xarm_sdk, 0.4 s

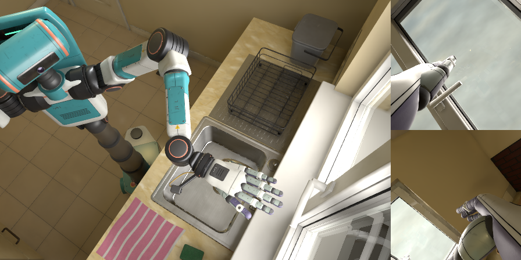R 418 -117 1767, 27 96 -10, 96 -27 0, 93, tips 15 -10 122, 21 103 119, 4 105 123, -13 105 119, -28 101 98. L 628 543 1575, 52 52 -67, -47 -47 -74, 26, tips 56 -104 74, 27 -140 93, 5 -150 97, -18 -142 92, -40 -120 81. Camera 741 442 2295, -43 2 -90, 23 97 -9
right.set_servo_cartesian([418.1, -116.6, 1767.1, -178.1, -84.2, 72.4])
right.set_gripper_position(850)
right.move_thumb(14.8, -9.7, 122.0)
right.move_index(21.3, 103.4, 119.1)
right.move_middle(3.9, 105.1, 122.9)
right.move_ring(-12.6, 105.4, 119.5)
right.move_little(-28.4, 101.5, 98.4)
left.set_servo_cartesian([628.2, 543.3, 1575.2, -132.1, 0.0, -45.0])
left.set_gripper_position(240)
left.move_thumb(55.8, -103.7, 74.2)
left.move_index(26.9, -140.0, 92.7)
left.move_middle(4.5, -149.9, 96.9)
left.move_ring(-17.6, -142.3, 91.9)
left.move_little(-39.9, -120.2, 81.3)

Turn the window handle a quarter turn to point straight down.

right.set_servo_cartesian([418.3, -115.7, 1766.9, -178.3, -84.2, 72.7])
left.set_servo_cartesian([670.7, 586.6, 1556.9, -132.0, -0.2, -45.1])
left.set_gripper_position(241)
left.move_thumb(56.1, -103.7, 74.2)
left.move_index(27.2, -139.8, 93.1)
left.move_middle(4.6, -149.9, 97.0)
left.move_ring(-17.5, -142.0, 91.3)
left.move_little(-39.9, -120.3, 81.1)
